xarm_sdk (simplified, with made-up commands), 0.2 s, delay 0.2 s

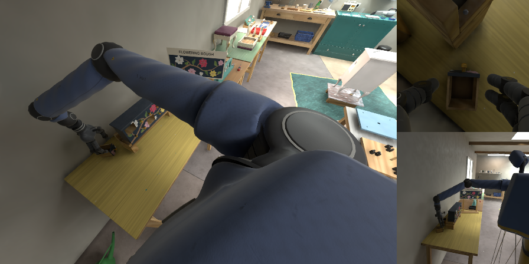R 873 65 99, -9 -14 -99, -83 55 0, 83, tips 0 -53 177, 15 52 178, -15 52 178. Base. Camera 113 -55 852, 43 -42 -80, -70 -71 0
arm.set_servo_cartesian([872.9, 64.8, 99.4, 179.8, -9.6, -123.6])
arm.set_gripper_position(461)
arm.move_thumb(0.0, -53.4, 176.6)
arm.move_index(15.2, 51.8, 177.8)
arm.move_middle(-15.2, 51.7, 178.1)
base.move(0.0, 0.0, 0.0)

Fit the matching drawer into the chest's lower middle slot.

arm.set_servo_cartesian([873.0, 65.9, 77.5, 179.9, -9.5, -123.6])
arm.set_gripper_position(463)
arm.move_thumb(0.0, -53.6, 176.6)
arm.move_index(15.2, 52.1, 177.9)
arm.move_middle(-15.2, 52.5, 178.0)
